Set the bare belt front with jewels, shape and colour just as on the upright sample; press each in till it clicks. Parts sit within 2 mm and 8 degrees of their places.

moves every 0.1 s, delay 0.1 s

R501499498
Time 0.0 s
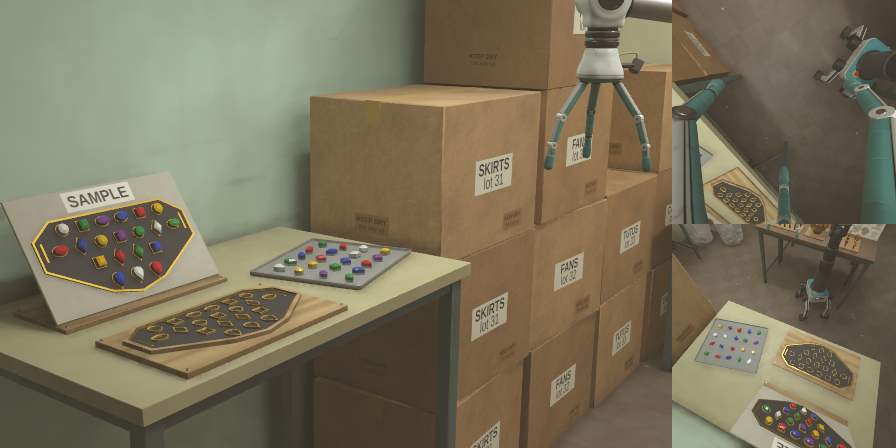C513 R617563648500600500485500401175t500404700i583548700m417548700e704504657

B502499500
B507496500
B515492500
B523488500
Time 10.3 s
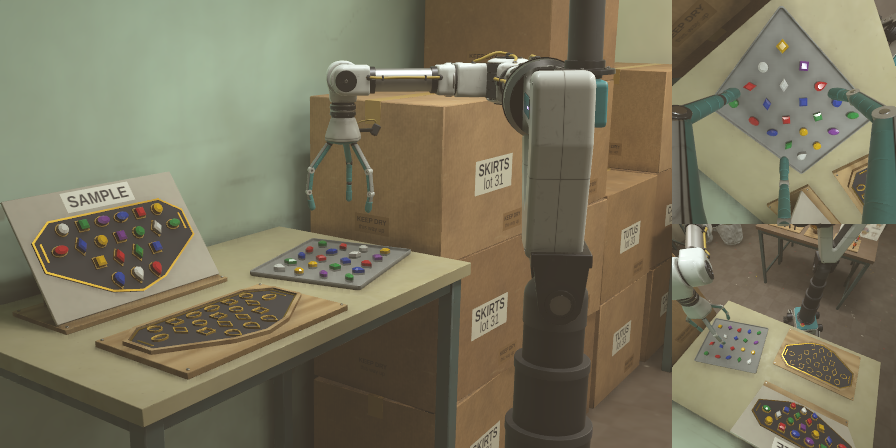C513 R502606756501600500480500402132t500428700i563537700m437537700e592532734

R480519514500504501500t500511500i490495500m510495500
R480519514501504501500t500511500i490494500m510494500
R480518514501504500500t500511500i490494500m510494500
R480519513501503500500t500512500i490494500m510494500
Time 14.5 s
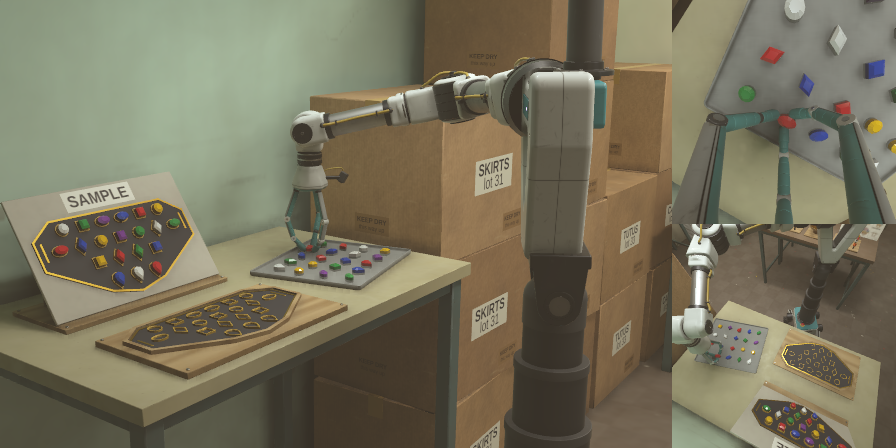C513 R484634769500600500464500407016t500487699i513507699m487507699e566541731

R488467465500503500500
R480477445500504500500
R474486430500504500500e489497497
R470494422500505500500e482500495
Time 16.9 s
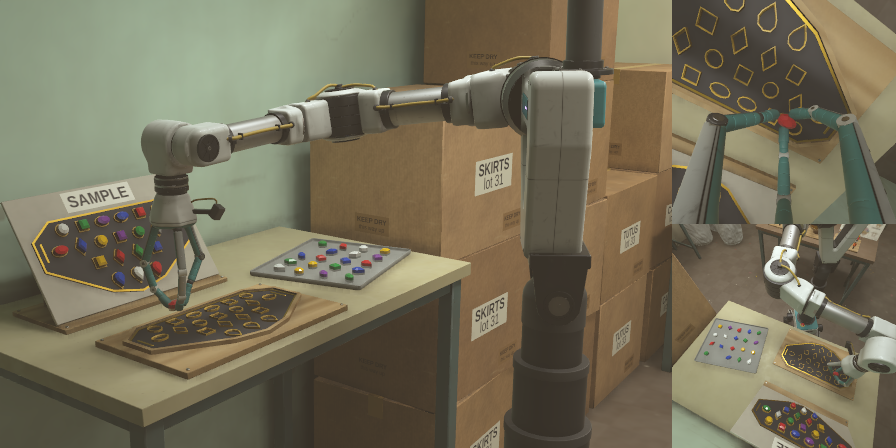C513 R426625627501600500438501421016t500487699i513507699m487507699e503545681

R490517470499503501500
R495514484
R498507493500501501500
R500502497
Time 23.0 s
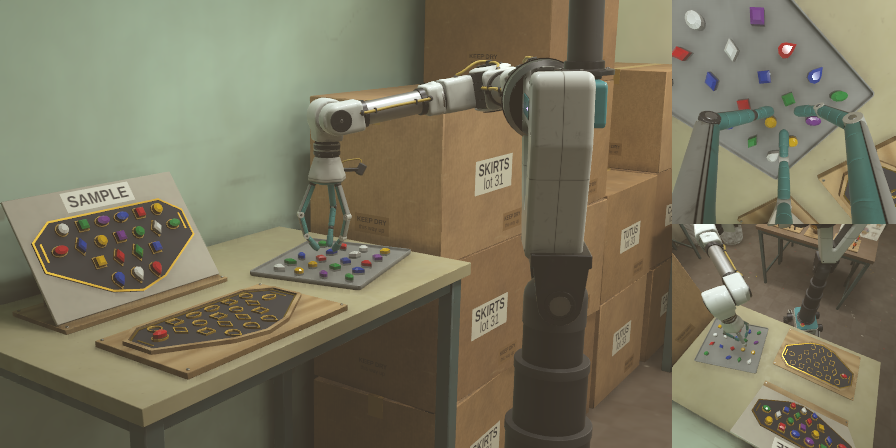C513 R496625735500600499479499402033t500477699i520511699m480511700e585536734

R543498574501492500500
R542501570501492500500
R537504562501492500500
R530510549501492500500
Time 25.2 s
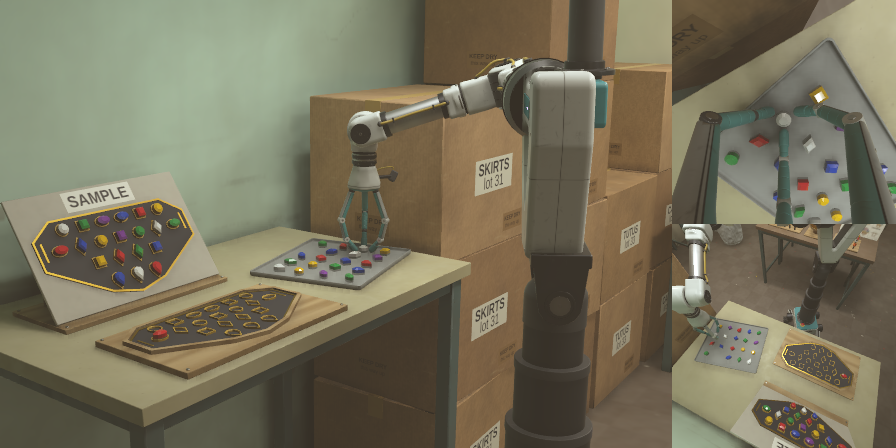C513 R516636771500600500493500400028t500480699i518510699m482510700e597534734

Rt500502499i496498499m504498499
Rt500505498i492495497m508495496
Rt500505497
Rt500507498i492495497m509495497
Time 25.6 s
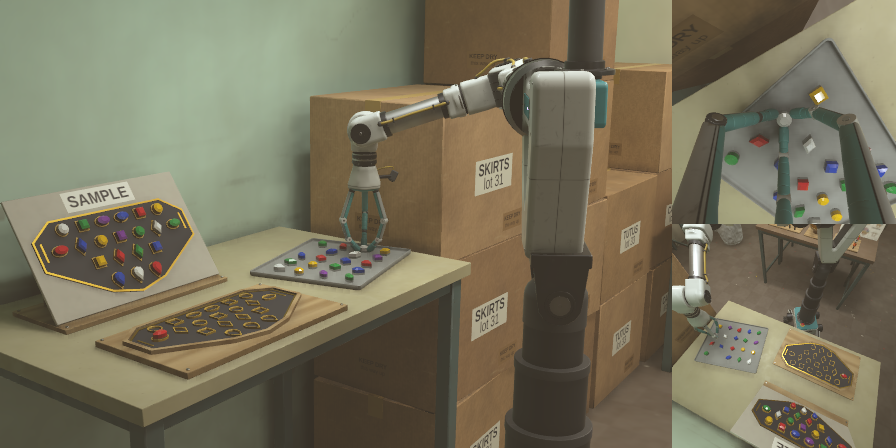C513 R516636771500600500493500400017t500485699i514507699m487507699e597534734

hold
hold
R501486498
R499473495
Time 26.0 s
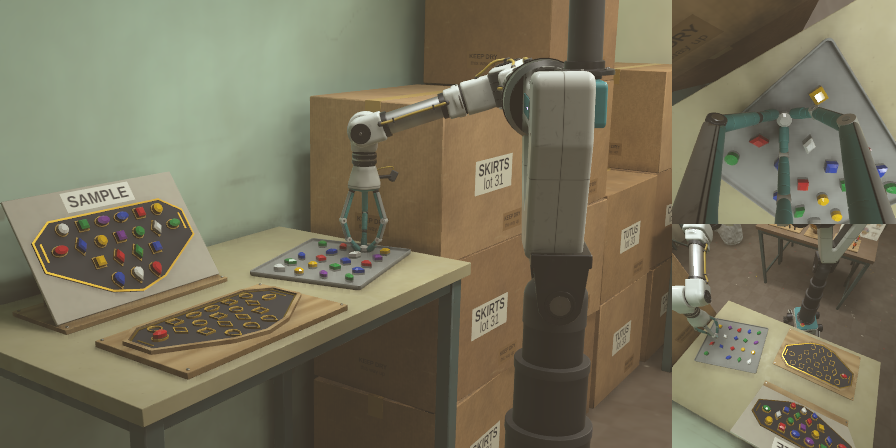C513 R516636771500600500493500400017t500485699i514507699m487507699e597534734

R491466483
R480468469500501500500
R468478452
R460487439500501500500
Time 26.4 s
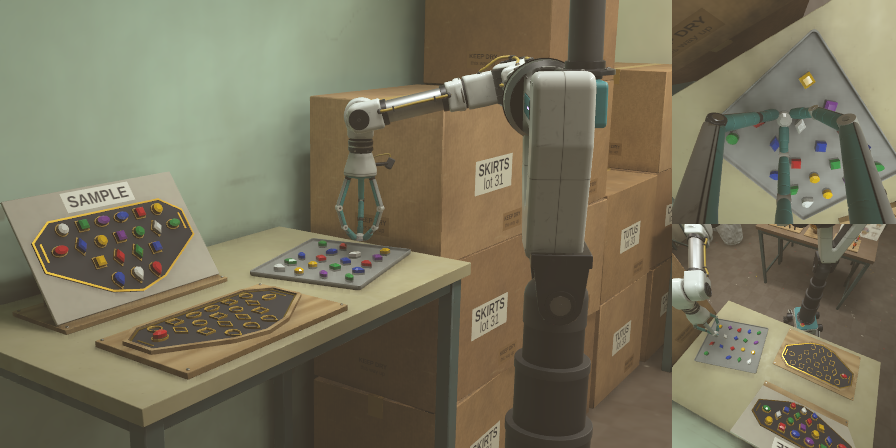C513 R512627765500600500492500400017t500485699i514507699m487507699e598533734

R455493432500501500500
R454496429e465507501
R454498428499501500500e459505500
R453498428499501500500e455507497
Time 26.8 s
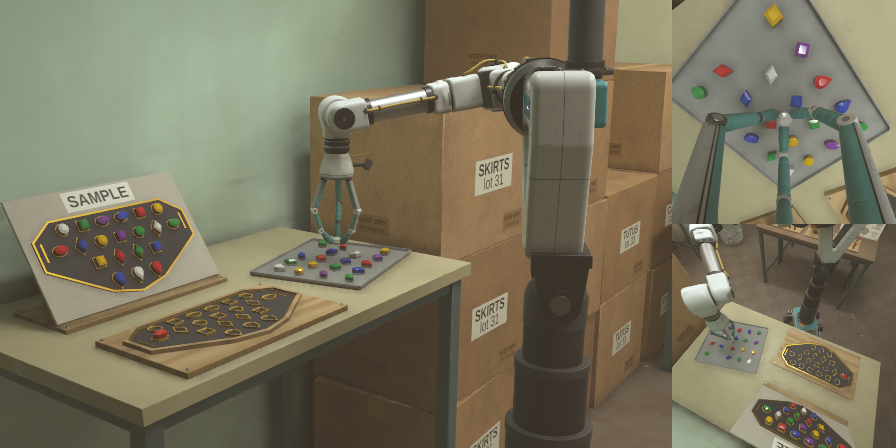C513 R498625744500600500491500400017t500485699i514507699m487507699e590535734

R454498429e453507496
R454499428500501500500
R453499428
R453498428500501501500
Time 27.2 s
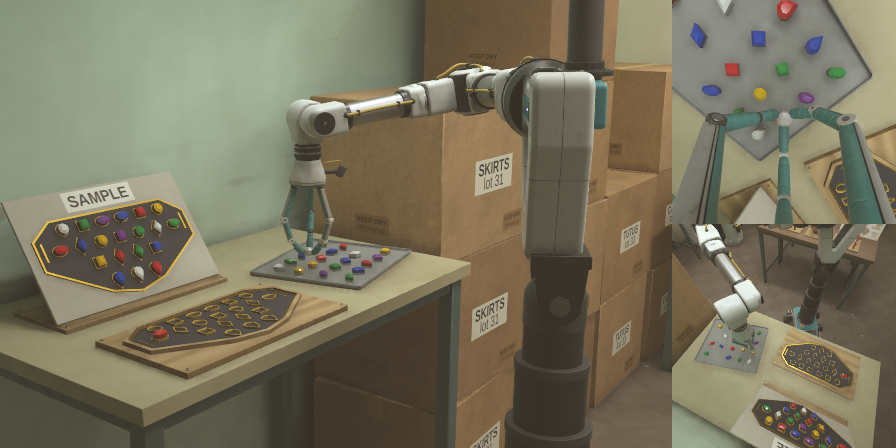C513 R482625721500600500490500401017t500485699i514507699m487507699e574537733

R453498428i491496497
R454498429500502500500
R454498429e439507474
R453498428e440505470
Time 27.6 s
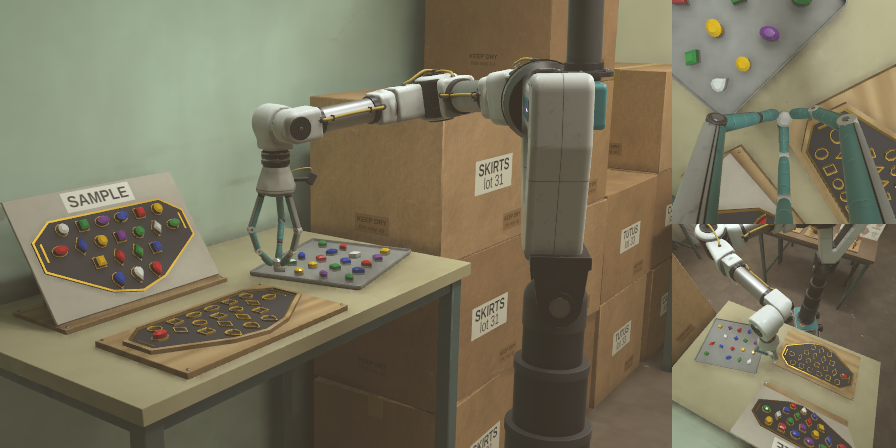C513 R466625698500600500488500401017t500486699i513508699m487507699e555540728

R453498428500501501500
R454499428
R454499428499501501500
R454499428
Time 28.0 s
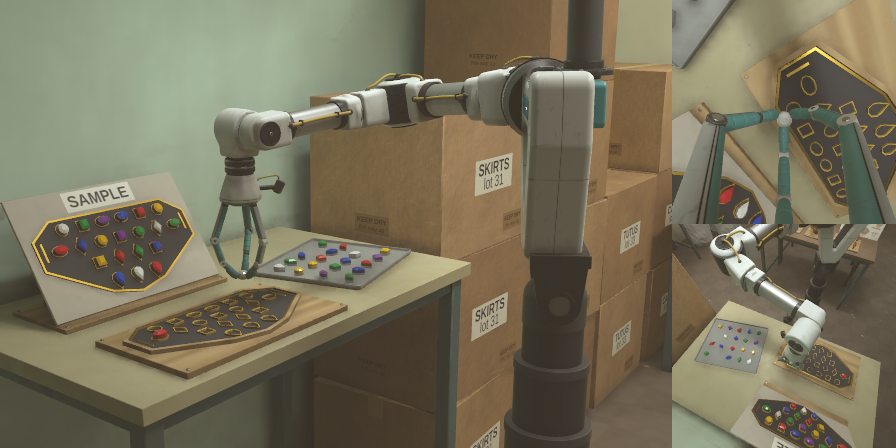C513 R450625675500600500487500401017t500486699i513508699m487507699e534542717

R453498428500501501500e444504446
R454498428e446502441
R454498428500501501500e450501437
R455499429500501501500
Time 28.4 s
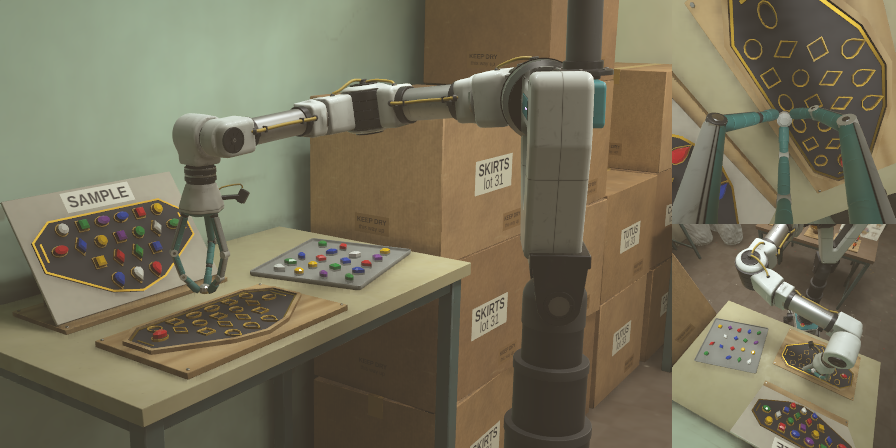C513 R434625651500600500486500401017t500486699i513508699m487507699e516544700

R459502436500501501500
R464506444500501501500
R474512459500501501500
R484516473
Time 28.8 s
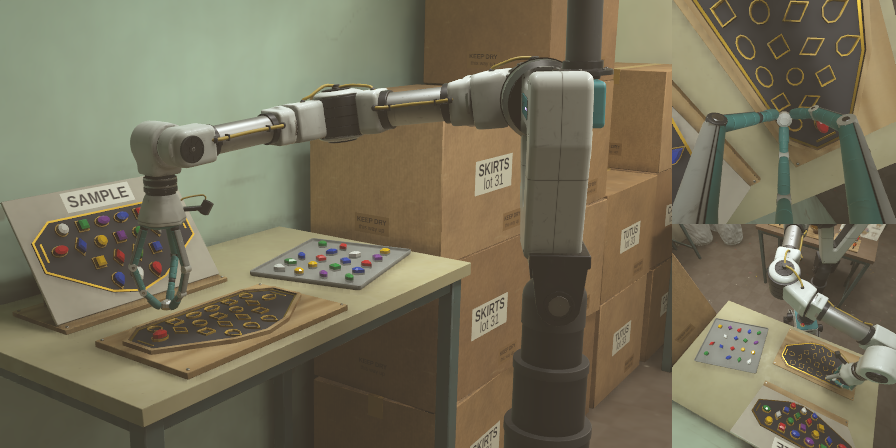C513 R421626631501600500485500401017t500486699i513508699m487507699e502545678

R492513486
R497507493t500505499i491494497m508494497
hold
hold
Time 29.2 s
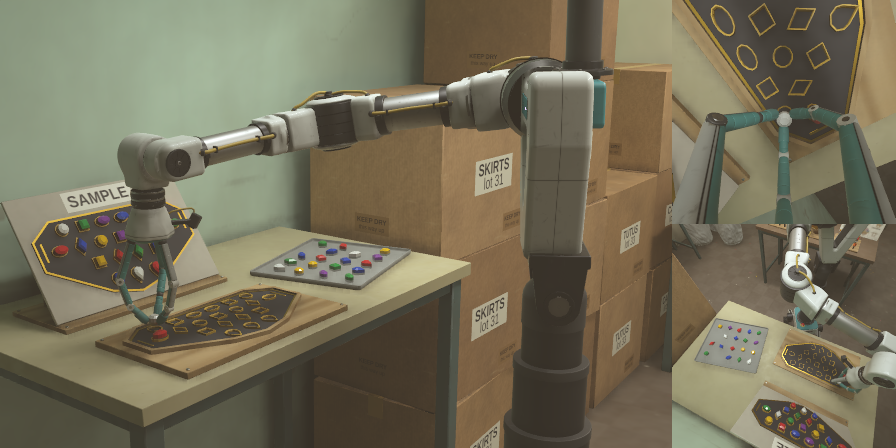C513 R417630626500600500485500401017t500485699i513507699m487507699e499547669

hold
R501499500
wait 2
R501499500t500507498i492495497m509496497
hold
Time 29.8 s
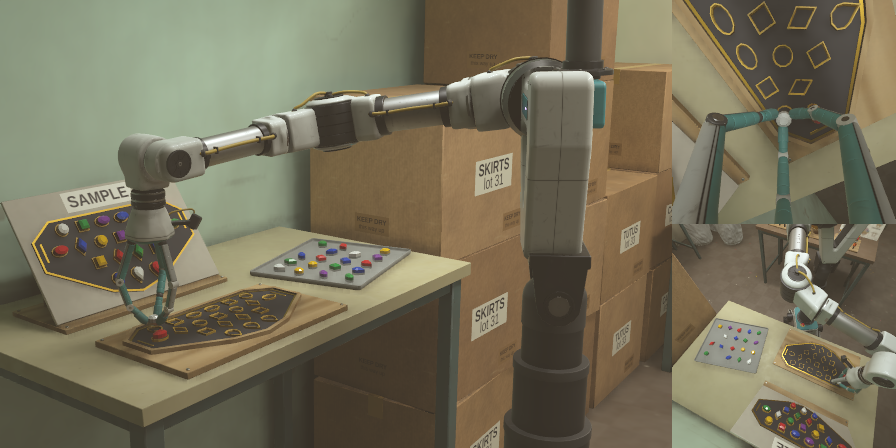C513 R417630626500600500485500401017t500485699i513507699m486506699e499548669

hold
R502502499501498500500
R502505498501496500500
R502507498
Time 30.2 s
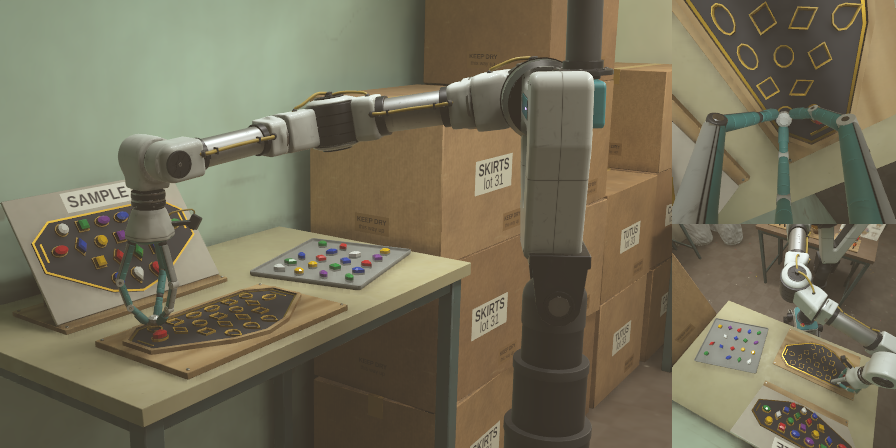C513 R417631626500600500486500401017t500485699i513507699m487507699e499548669

R502507498
R502505499500499500500
hold
R501500499
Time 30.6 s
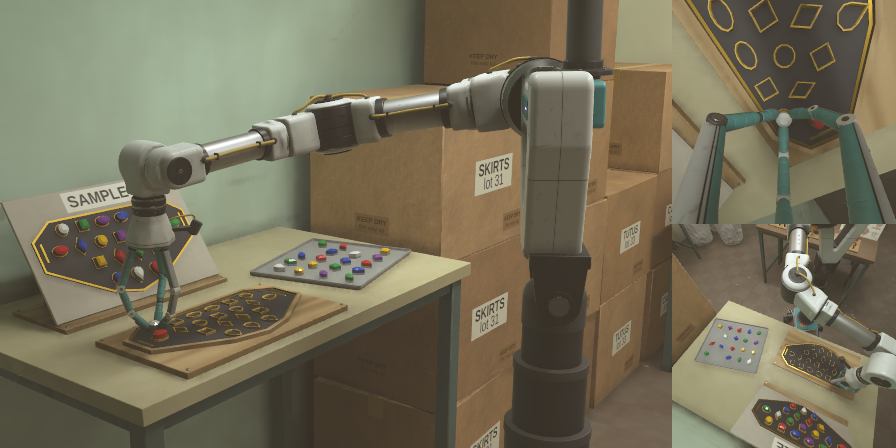C513 R418633626500600500488500401017t500485699i513507699m487507699e499549669

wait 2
Rt500505499i494496498m506497498
R501499499t500502499i498499499m502499499
R501498499t500499500i501500500m499500500
R501497499t500499500i501501500m499501500
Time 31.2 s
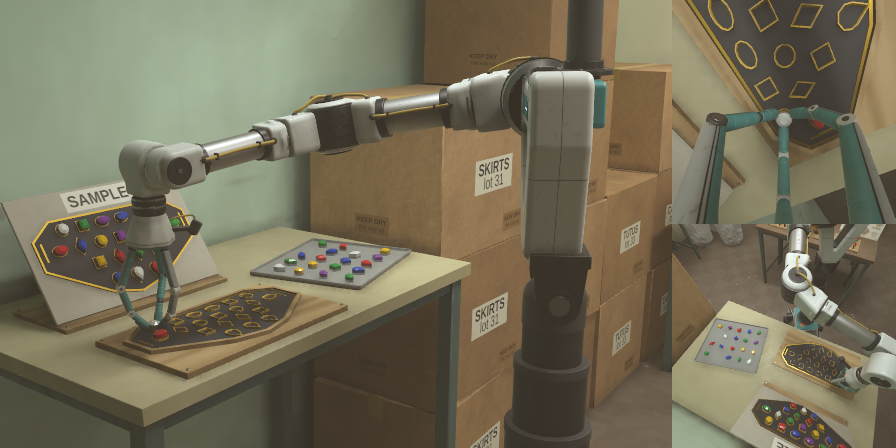C513 R418633626500600500489500401017t500485699i514507699m487507699e499549669

R501491499t500498500i501501500m498501500
R502486499t500497500i502501500m498501500
R507484502t500494500i505503500m495503500e503492510
R513488504e505492516
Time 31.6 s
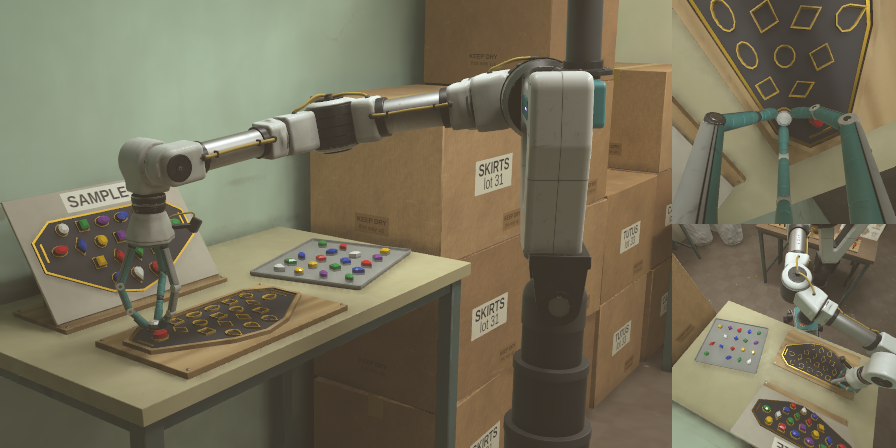C513 R418631626500600500489500401022t500482699i515508699m485508699e499548669

R516493506
R515498506m499501500
R511504503
R506510501
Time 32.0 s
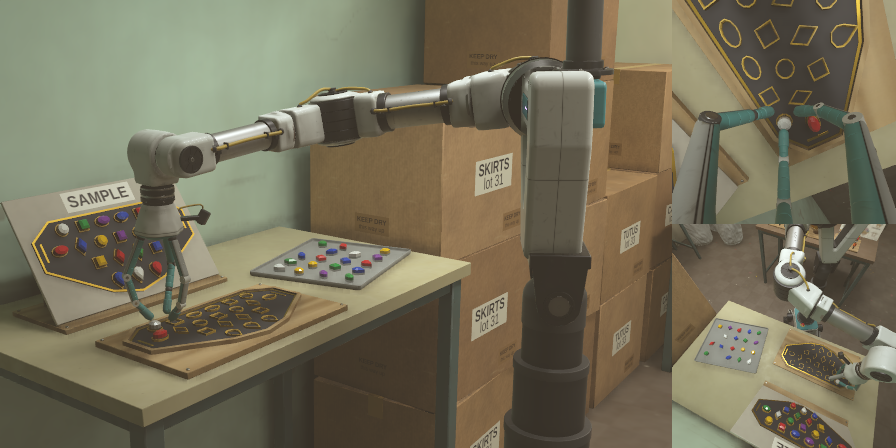C513 R422629628500600500489500401032t500477699i520511699m480511699e501546675

R503512499
R502512499
R502512500
Rm498502503
